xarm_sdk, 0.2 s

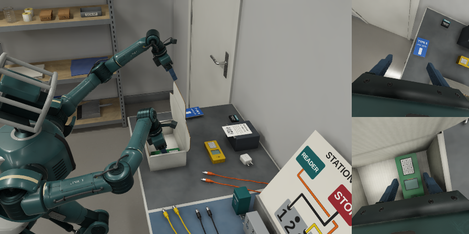R 518 107 896, 33 4 -94, 15 -99 1, 65. L 566 471 1084, 38 13 -92, 29 -96 -1, 91. Base. Camera 481 -931 1796, 6 82 -57, 100 -8 0
right.set_servo_cartesian([517.7, 107.3, 896.1, 179.5, -19.5, 8.7])
right.set_gripper_position(506)
left.set_servo_cartesian([566.2, 471.3, 1083.6, -179.1, -23.7, 16.7])
left.set_gripper_position(703)
base.move(0.0, 0.0, 0.0)

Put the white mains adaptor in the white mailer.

right.set_servo_cartesian([516.7, 107.4, 940.1, 179.5, -19.5, 8.8])
left.set_servo_cartesian([565.8, 471.3, 1084.0, -179.1, -23.7, 16.7])
